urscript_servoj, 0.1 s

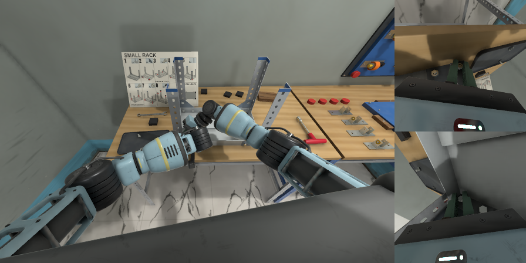R joints 75 9 -61 42 99 -70 -161, 579 -14 24, -12 71 -69, -12 -70 -70, 12. L joints 74 -3 -83 69 20 -96 54, 544 -5 23, 51 35 -79, 15 87 48, 12. Torso joints 478. Base. Head -10 49. Camera 140 -15 577, 65 -11 -75, -17 -99 0
servoj([1.3045, 0.1580, -1.0610, 0.7247, 1.7306, -1.2292, -2.8055]) # right
rq_move(228) # right
servoj([1.2961, -0.0537, -1.4479, 1.2021, 0.3552, -1.6790, 0.9417]) # left
rq_move(227) # left
set_torso([0.478])
set_base([0.000, 0.000, 0.0000])
set_head([-0.1719, 0.8504])

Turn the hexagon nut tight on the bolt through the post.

servoj([1.3058, 0.1575, -1.0624, 0.7273, 1.7295, -1.2301, -2.8018]) # right
rq_move(255) # right
servoj([1.2698, 0.0190, -1.3797, 1.2948, 0.3939, -1.6131, 0.9484]) # left
rq_move(192) # left
set_head([-0.1747, 0.8505])
